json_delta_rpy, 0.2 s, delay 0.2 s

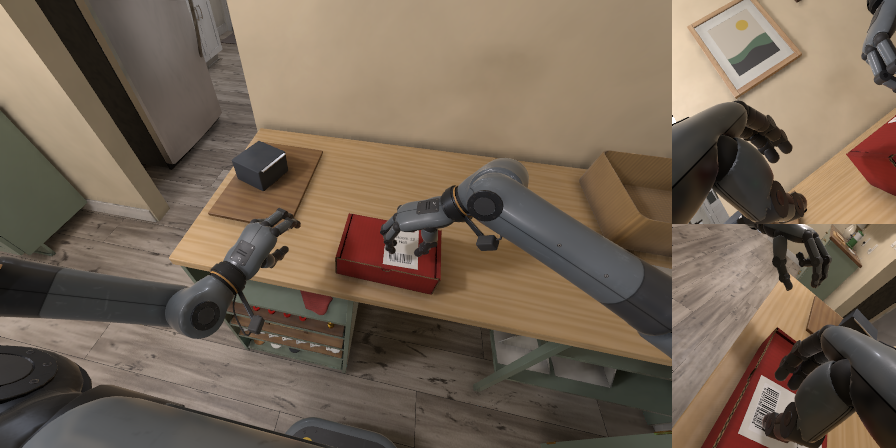R 496 -56 916, 0 1 -100, 8 100 1, 37, tips 17 20 124, 26 73 124, 6 74 124, -13 40 67. L 463 192 928, 75 -23 -62, -59 20 -78, 46, tips 16 -16 123, 26 -78 125, 6 -78 125, -13 -40 66. Base. Head 12 50. Camera 127 17 1409, 63 13 -77, 21 -98 0

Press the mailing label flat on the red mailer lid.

{"right": {"position": {"x": 6.9, "y": -38.5, "z": 10.2}, "rotation": {"roll": 2.3, "pitch": -0.5, "yaw": -5.2}, "grip": 0.76, "thumb": {"thumb_x": 0.0, "thumb_y": -1.6, "thumb_z": 0.1}}, "left": {"grip": 0.75}}
